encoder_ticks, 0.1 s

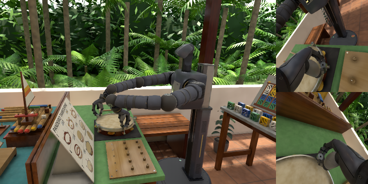R joints 85 -11 -85 37 46 -83 81, 711 32 70, 0 0 -100, 85 -52 0, 16, tips 15 30 124, 24 62 125, 6 61 125, -10 43 56, -22 42 51. L joints 88 41 -92 67 126 -97 -105, 539 245 69, 0 -1 -100, 66 75 -1, 16, tips 15 -31 124, 23 -62 124, 6 -62 125, -10 -43 56, -22 -42 51. Torso joints 604. Base. Camera 652 1300 581, -17 -95 -26, -98 17 4
3014,1924,1085,2468,2566,1104,2973,16,15,30,124,24,62,125,6,61,125,-10,43,56,-22,42,51,3046,2518,1003,2807,3478,950,849,16,15,-31,124,23,-62,124,6,-62,125,-10,-43,56,-22,-42,51,604,0,0,2048

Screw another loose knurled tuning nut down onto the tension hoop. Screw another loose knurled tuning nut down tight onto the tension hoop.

3015,1925,1085,2472,2566,1102,2974,2,17,44,119,23,54,122,6,56,122,-10,43,56,-21,42,51,3056,2467,985,2766,3449,864,712,2,14,-46,119,22,-57,123,6,-55,122,-10,-43,56,-22,-42,51,604,0,0,2048
